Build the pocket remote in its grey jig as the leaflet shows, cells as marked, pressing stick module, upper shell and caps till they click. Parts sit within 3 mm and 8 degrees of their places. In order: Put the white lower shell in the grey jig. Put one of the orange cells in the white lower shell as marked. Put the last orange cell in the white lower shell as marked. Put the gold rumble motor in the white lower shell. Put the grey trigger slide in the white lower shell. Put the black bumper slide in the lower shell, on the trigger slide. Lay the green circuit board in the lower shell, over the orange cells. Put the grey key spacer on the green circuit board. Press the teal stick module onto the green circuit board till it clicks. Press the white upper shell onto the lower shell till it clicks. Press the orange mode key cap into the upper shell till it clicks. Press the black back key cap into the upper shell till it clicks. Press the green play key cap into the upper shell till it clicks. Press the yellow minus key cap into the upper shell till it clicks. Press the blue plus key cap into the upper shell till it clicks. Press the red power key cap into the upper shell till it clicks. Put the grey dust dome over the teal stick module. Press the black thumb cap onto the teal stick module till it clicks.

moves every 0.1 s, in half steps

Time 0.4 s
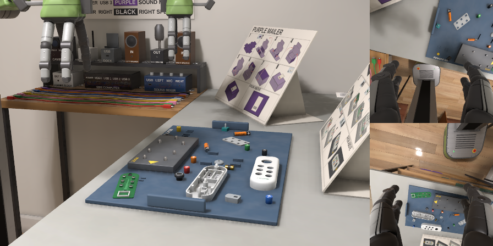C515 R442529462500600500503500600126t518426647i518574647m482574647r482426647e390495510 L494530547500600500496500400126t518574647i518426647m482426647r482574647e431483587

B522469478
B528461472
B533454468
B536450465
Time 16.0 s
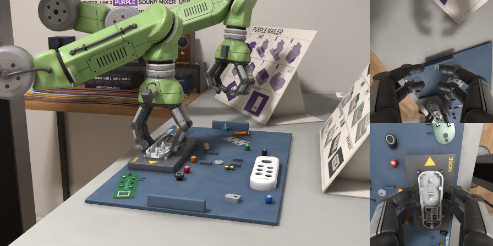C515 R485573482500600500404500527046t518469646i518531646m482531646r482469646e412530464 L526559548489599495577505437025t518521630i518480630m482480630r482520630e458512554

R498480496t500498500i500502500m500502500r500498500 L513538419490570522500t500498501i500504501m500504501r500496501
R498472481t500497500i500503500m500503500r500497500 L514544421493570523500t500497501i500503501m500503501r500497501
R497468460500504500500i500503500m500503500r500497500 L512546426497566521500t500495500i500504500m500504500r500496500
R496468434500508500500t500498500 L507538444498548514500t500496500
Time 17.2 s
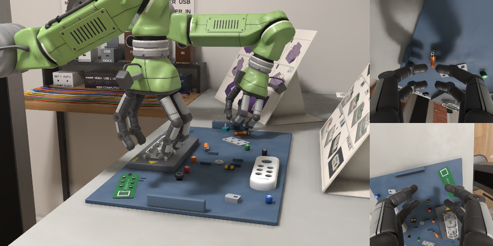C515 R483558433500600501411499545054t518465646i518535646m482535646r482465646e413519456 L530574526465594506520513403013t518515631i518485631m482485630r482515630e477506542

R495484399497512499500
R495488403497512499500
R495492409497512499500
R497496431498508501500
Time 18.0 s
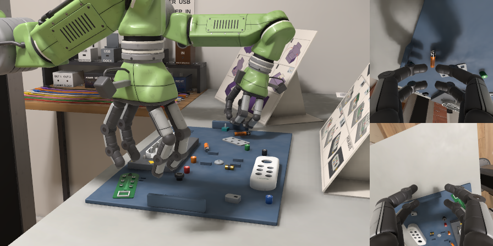C515 R482556408500600500416500554054t518465646i518535646m482535646r482465646e420516447 L530573526466594506520513403013t518515631i518485631m482485630r482515630e477506542

hold
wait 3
Rt500499501i500501501m500501501
Rt500494502i500506502m500506502r500494502
R498498501t500482503i500518503m500518503r500481503
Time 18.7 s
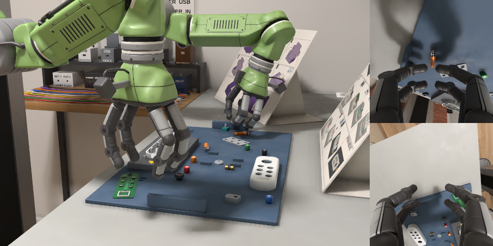C515 R482556408500600500416500554058t518463647i518537647m482537647r482464647e420517447 L530573526466594506520513403013t518515631i518485631m482485630r482515630e477506542

Rt500472501i500530501m500530501r500470501
Rt500470498i500531498m500531498r500469498
Rt500479497i500521497m500521497r500479497
Rt500489498
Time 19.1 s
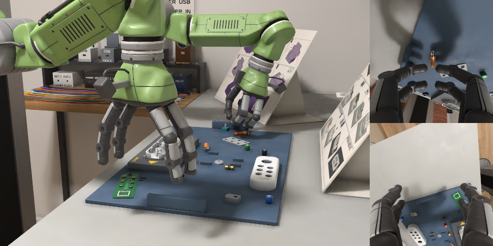C515 R482556408500600500416500554126t518429647i518570647m482570647r482429647e420517447 L530573526466594506520513403013t518515631i518485631m482485630r482515630e477506542

hold
Rt500500499
Rt500501500 L498502501
L496514502
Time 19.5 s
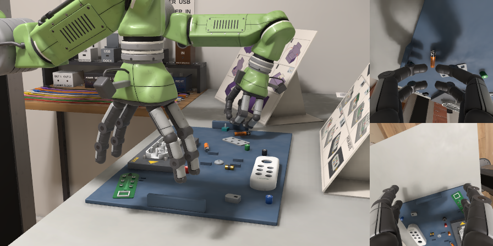C515 R482556408500600500416500554126t518426646i518573647m482573647r482426647e420517447 L530574526466594506520513403013t518515631i518485631m482485630r482515630e477506542

L496524502
L496524502
L498518501
L498512501
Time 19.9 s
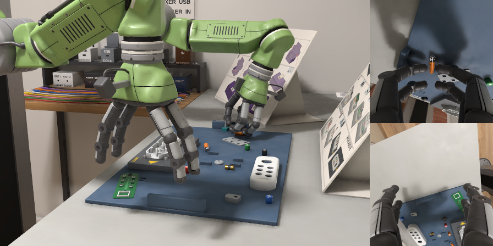C515 R482556408500600500416500554126t518426647i518573647m482573647r482426647e420517447 L530579526465594506520513403013t518515631i518485631m482485630r482515630e477509542

L498506501
L498502501
hold
hold
Rt500503500i500497500m500497500r500503500 L496500502t500496500i500503500m500503500r500497500
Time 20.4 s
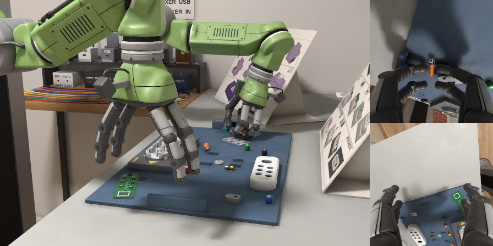C515 R482556408500600500416500554126t518426647i518573647m482573647r482426647e420517447 L530580526466594506520513403013t518515631i518485631m482485630r482515630e477510542

Rt500509500i500492500m500492500r500509500 L496502502t500494500i500505500m500505500r500495500
Rt500512500i500488500m500488500r500512500 Li500505500
Rt500511500i500489500m500489500r500511500 Lt500496500i500505500m500505500r500495500
Rt500507500i500489500m500489500r500511500 Lt500502500i500500499m500505500r500495500
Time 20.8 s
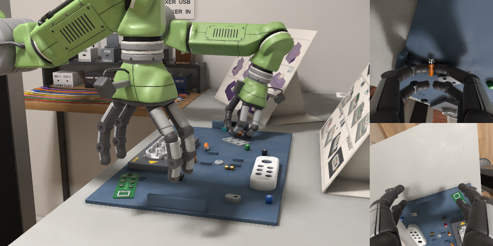C515 R482556408500600500416500554107t518439647i518561647m482561647r482439647e420517447 L530580526466594506520513403005t518510631i518489632m482490631r482510631e477510542

Rt500505500i500489500m500489500r500511500 Lm500505500r500495500
Rt500505500i500489500m500489500r500511500 Lt500499499i500503499m500501500r500499500
Rt500506500i500489500m500489500r500511499 Lt500496498i500506498m500502498r500498498
Rt500507500i500489495m500489495r500511494 Lt500495498i500507497m500504497r500496497
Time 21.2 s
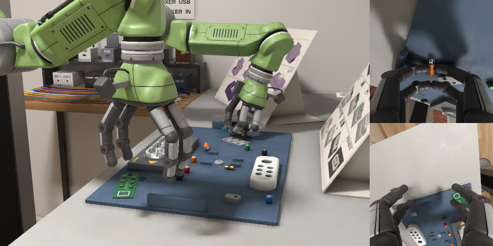C515 R482556408500600500416500554086t518446647i518548647m482548647r482452647e420517447 L529580526466594506520513403005t518510631i518489631m482493631r482507631e477510542

Rt500508500i500489490m500489490r500511490 L498498501i500507497
Rt500509498i500495493m500495493r500506493 L498494501t500495497i500508496m500505497r500495497
Rt500509494i500497494m500497494r500503495 L497488499500498500500i500509495m500505497r500495497
Rt500509491 L489476494499494498500t500494496i500510494m500506496r500494496
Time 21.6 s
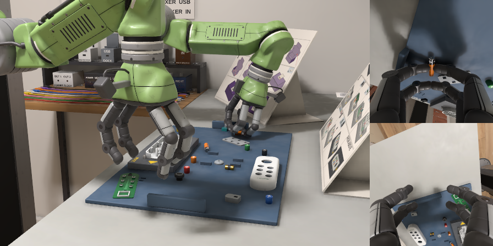C515 R482556408500600500416500554064t518457644i518537638m482537638r482463638e420517447 L529579526466594505520513403005t518510631i518490631m482494629r482506629e477509542

R498498501t500505499i500496498m500496498r500503499 L478468486497486499500
Rt500503503i500493498m500493498r500507498 L457466469497470499500
Rt500500499i500501500m500501500r500499500 L437468454496456500500
Rt500501497i500501500m500501500r500499500 L425472447495450498500e427520510
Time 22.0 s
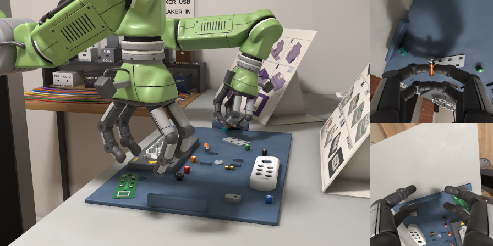C515 R482556408500600500416500554054t518463642i518533636m482533636r482468636e420517447 L521572519467594496540510409004t518510631i518490631m482494629r482506629e467511544

Rt500500495i500504501m500504501r500496501 L424478445495448498500e424526511
Rt500501497 L423482443495446498500
L423484443493446499500
Rt500500499e496480502 L423486443495448498500
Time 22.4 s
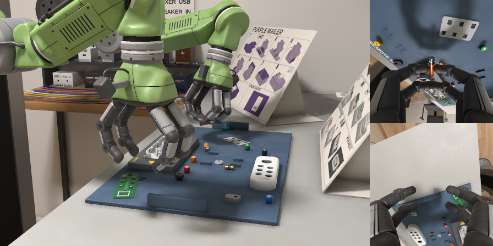C515 R482556408500600500416500554057t518464638i518536637m482536637r482464637e420517447 L507568508474595483569506428004t518510631i518490631m482494629r482506629e450519546

L421490444495448498500
L421494444495448498500
L427502448496450497500
L447512463496464497500
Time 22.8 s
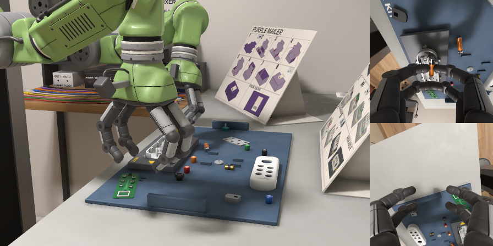C515 R482556408500600500416500554057t518463637i518536637m482536637r482464637e420514448 L489567494488595471593501464004t518510631i518490631m482494629r482506629e434528551

L470522479497480499500e475528512
L487520491498490501500e489518505
L495510498t500495497i500509495m500505497r500495497e496510502
L498502501
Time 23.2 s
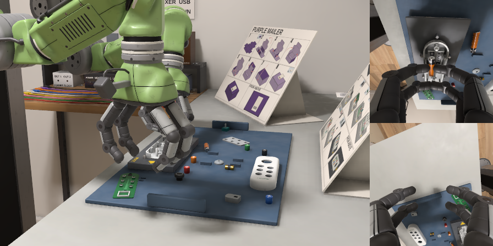C515 R482556408500600500416500554057t518463637i518536637m482536637r482464637e420515447 L486570491491595469596500473004t518510631i518490631m482494629r482506629e430532553

hold
hold
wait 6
R499498503
L499500503
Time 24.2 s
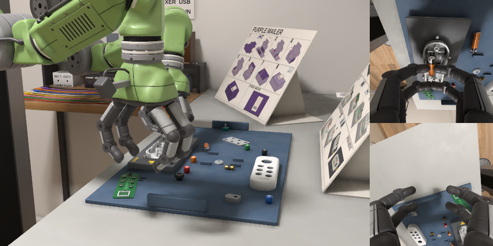C515 R482556408500600500416500554057t518463637i518536637m482536637r482464637e420515448 L486571491491595469596500473004t518510631i518490631m482494629r482506629e430533553

hold
hold
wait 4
L500504500
L501508502
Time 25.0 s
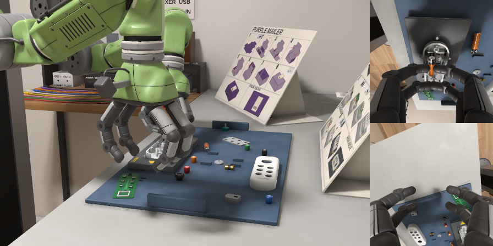C515 R482556408500600500416500554057t518463637i518536637m482536637r482464637e420515448 L486571491491595469596500473004t518510631i518490631m482494629r482506629e430533553

L499508503
L498506501
L498504501
L498504501
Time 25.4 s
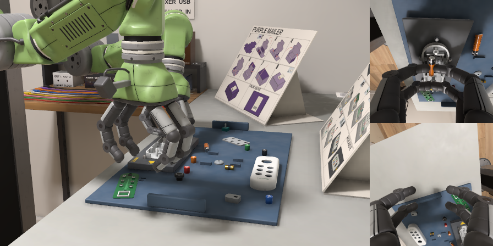C515 R482556408500600500416500554057t518463637i518536637m482536637r482464637e420515448 L486573491491595469596500473004t518510631i518490631m482494629r482506629e430533553

L498504501
hold
Lt500494497i500510495m500506497r500494497
hold
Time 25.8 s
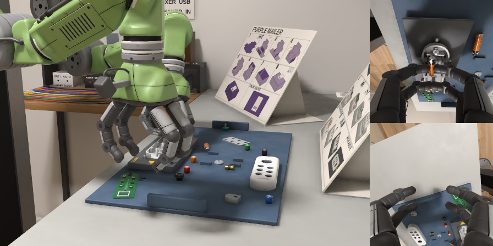C515 R482556408500600500416500554057t518463637i518536637m482536637r482464637e420515448 L486573491491595469596500473004t518510631i518490631m482494629r482506629e430533553

Rt500502497i500497496m500497496r500502496 Lt500495498i500508496m500505498r500495498
Rt500509494i500492494m500492494r500508494 L499500503t500498499i500503499m500502499r500498499
Rt500512495i500488495m500488495r500512495 L499498503t500501500i500499500m500499500r500501500
Rt500509497i500489498m500489498r500511498 L498498501t500502500
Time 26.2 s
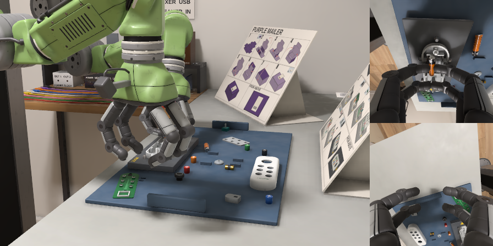C515 R482556408500600500416500554041t518472632i518529631m482529631r482471631e420515448 L486573491491595469596500473005t518511631i518490631m482493630r482507630e430533553

Ri500490499m500490499r500510499 L498496501t500502500i500497500m500498500r500502500
Rt500502499i500494499m500494499r500506499 L498488501t500504500i500495500m500494500r500506500
Rt500505500i500495500m500495500r500505500 L501480502502500499500
Rt500505500i500496500m500496500r500505500 L517478508516498501500i500498500
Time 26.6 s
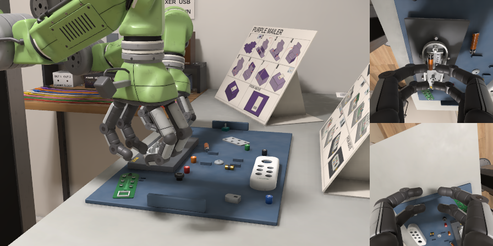C515 R482556408500600500416500554024t518479631i518519631m482519631r482481631e420515448 L486570492491595471596501473013t518515631i518485631m482488630r482512630e431532553

L537482514530492504500m500497501r500503501
Rt500503500i500498500m500498500r500502500 L557490518545488508500t500499500
Rt500501500 L567500522555484510500
Rt500502498i500494497m500494497r500506497 L570508523558484511500
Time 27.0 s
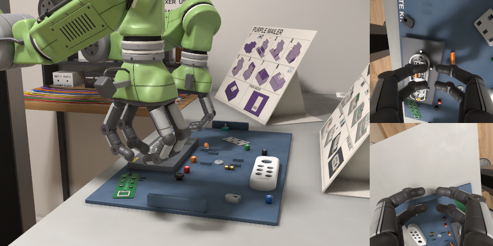C515 R483556408500600500416500554018t518482631i518516631m482516631r482484631e420515448 L499569497486599504598515485013t518514631i518485631m482486631r482514630e445523542

Rt500502500i500499500m500499500r500501500 L568514523556484511500
Rt500503499i500496498m500496498r500504498 L553516519544488508500
Rt500501501i500503501m500503501r500497501 L536514516531492505500e555462457
L518512511519496502500e530476475
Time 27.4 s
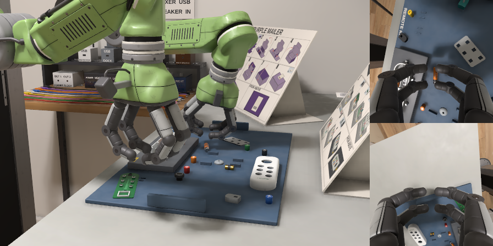C515 R483556408500600500416500554014t518484630i518514629m482514629r482486630e420515448 L510573501477592531597524499013t518514631i518485631m482486631r482514631e461512529

L507506506e513492490
Ri500501501m500501501 L499504503e501500497
Le500496500
hold
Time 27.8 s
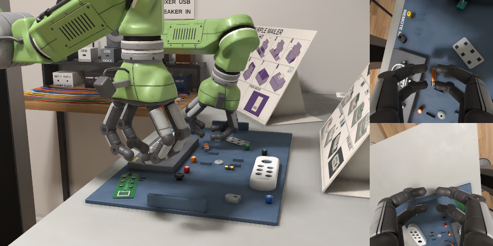C515 R482556408500600500416500554016t518484631i518516631m482516631r482484630e419514448 L510573501478592532597524499013t518514631i518485631m482486631r482514631e463510528

hold
hold
hold
hold
L499510503
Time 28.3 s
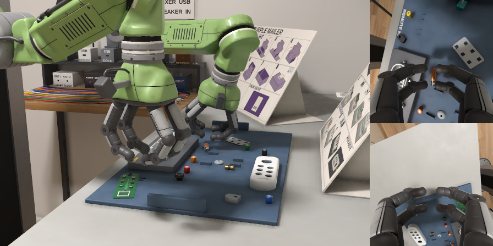C515 R482556408500600500416500554016t518484631i518516631m482516631r482484630e419514448 L510574501478592532597524499013t518514631i518485631m482486631r482514631e463510528

L499522503
L499524503
L499518503
L497512504
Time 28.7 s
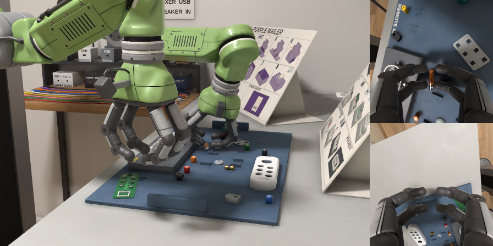C515 R482556408500600500416500554016t518484631i518516631m482516631r482484630e419514448 L510579502478592533597524499013t518514631i518485631m482486631r482514631e463513528

L498506501
hold
hold
hold
L497500504t500494499i500505500m500505500r500495500
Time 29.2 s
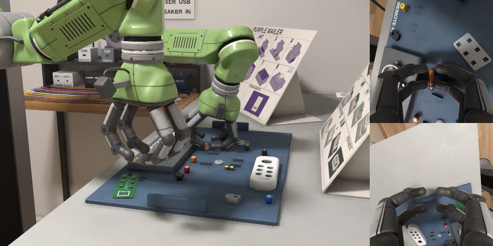C515 R482556408500600500416500554016t518484631i518516631m482516631r482484630e419514448 L510579501478592532597524499013t518514631i518485631m482486631r482514631e463513528

L497502504
Li500505500m500505500r500495500
Lt500497500i500505500m500505500r500495500
Lt500497501i500505500m500500499r500500499
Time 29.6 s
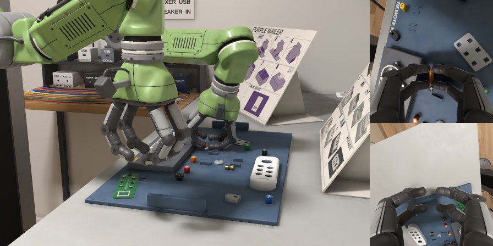C515 R482556408500600500416500554016t518484631i518516631m482516631r482484630e419514448 L510579502478592532597524499001t518508630i518491631m482489632r482510631e463514528

Lt500497500i500505500m500500499r500500499
Lt500501499i500501499m500504498r500497498
Lt500500498i500502497m500505498r500495498
hold
L498498501t500497498i500505497m500508496r500492496
